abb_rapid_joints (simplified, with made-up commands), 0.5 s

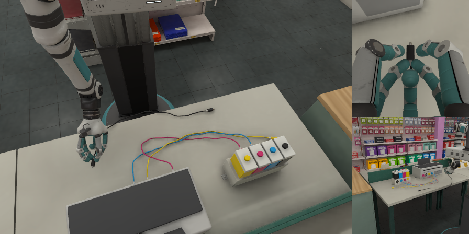R joints 24 73 115 -13 -56 140, 546 -170 78, 73 -13 -67, -63 -51 -59, 23, tips 0 -28 146, 27 -9 146, 6 6 146, 12 -17 93, -7 -4 146. Torso joints 940. Camera 920 45 897, -51 13 -85, 19 98 4
MoveAbsJ [24.4,72.9,115.1,-12.7,-55.6,140.0], v10, fine, tool0;
g_MoveTo 22.8;
Set_thumb [0.0,-28.3,146.3];
Set_index [27.2,-8.8,146.2];
Set_middle [6.4,6.0,145.9];
Set_ring [12.4,-17.0,93.4];
Set_little [-7.5,-4.2,145.8];
Set_torso [940.0];

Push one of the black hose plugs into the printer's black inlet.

MoveAbsJ [8.4,70.8,115.0,-8.1,-52.7,142.0], v300, fine, tool0;
g_MoveTo 19.8;
Set_thumb [0.0,-28.4,146.3];
Set_index [27.3,-8.9,146.2];
Set_middle [-3.7,-3.0,137.6];
Set_ring [12.8,-17.1,93.2];
Set_little [3.5,2.7,137.9];
